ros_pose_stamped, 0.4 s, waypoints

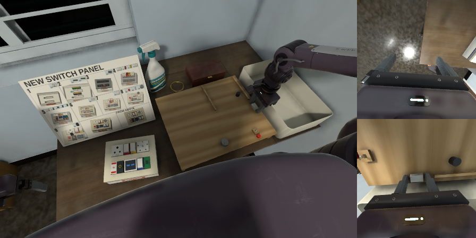R 400 -503 67, 0 0 -100, 100 1 0, 46. L 332 420 127, 0 0 -100, 0 -100 0, 110. Base. Head -20 60. Camera 116 -23 698, 47 -17 -87, -34 -94 0
right_pose: {position: {x: 0.3998, y: -0.5026, z: 0.0673}, orientation: {x: -0.702, y: -0.712, z: 0.002, w: 0.000}}
right_gripper: {position: 0.0461}
left_pose: {position: {x: 0.3321, y: 0.4203, z: 0.1271}, orientation: {x: 1.000, y: 0.000, z: -0.001, w: 0.000}}
left_gripper: {position: 0.1100}
base: {forward: 0.0000, left: 0.0000, turn_left: 0.000}
head: {pan: -0.348, tilt: 1.049}

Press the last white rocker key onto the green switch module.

right_pose: {position: {x: 0.4005, y: -0.5020, z: 0.0676}, orientation: {x: -0.702, y: -0.712, z: 0.002, w: 0.000}}
right_gripper: {position: 0.0061}
base: {forward: 0.0001, left: 0.0000, turn_left: 0.000}
